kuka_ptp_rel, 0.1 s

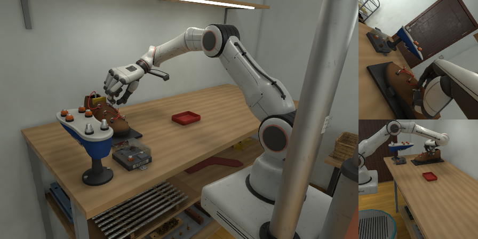R joints -2 46 63 27 106 -168, 702 241 106, 15 47 -87, -45 81 36, 3, tips 24 48 155, 25 85 157, 9 62 105, -14 57 94, -31 55 84. Torso joints 390. Base. Camera -253 597 445, 75 -55 -37, -58 -82 4

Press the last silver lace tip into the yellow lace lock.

PTP_REL {A1 -0.27, A2 0.60, A3 -1.14, A4 -1.15, A5 0.92, A6 -0.28}
GRIP(3.3)
